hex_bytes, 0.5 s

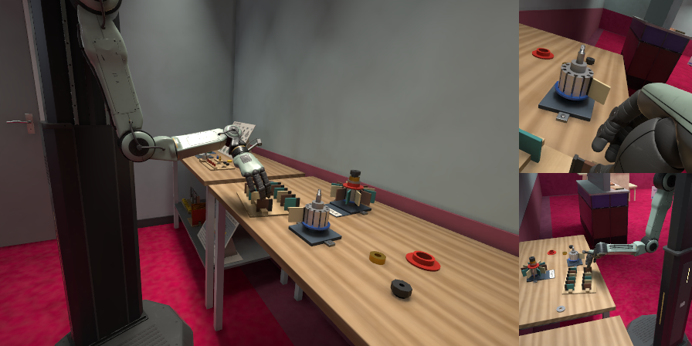R 31 295 864, 36 93 -4, 27 -14 -95, 14, tips 19 39 149, 31 73 150, 8 72 150, -13 48 79. Base. Camera 372, 1 24 97, 100 -6 0

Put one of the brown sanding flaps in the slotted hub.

7A77D890B800800800DFD800800800800800800800800800800800800800800800
